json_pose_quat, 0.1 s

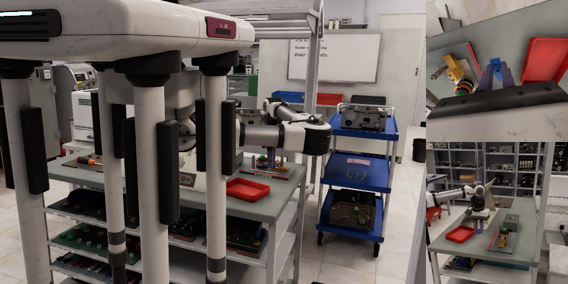R 679 -143 86, 1 -1 -100, -100 2 -1, 19. Base. Camera -631 -473 514, 89 39 -25, 41 -91 1
{"arm": {"position": [0.679, -0.143, 0.086], "rotation": [0.000, -0.702, 0.713, -0.006], "gripper": 0.019}, "base": [0.000, 0.000, 0.000]}

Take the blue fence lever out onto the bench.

{"arm": {"position": [0.643, -0.146, 0.050], "rotation": [-0.002, -0.701, 0.713, -0.002], "gripper": 0.000}}
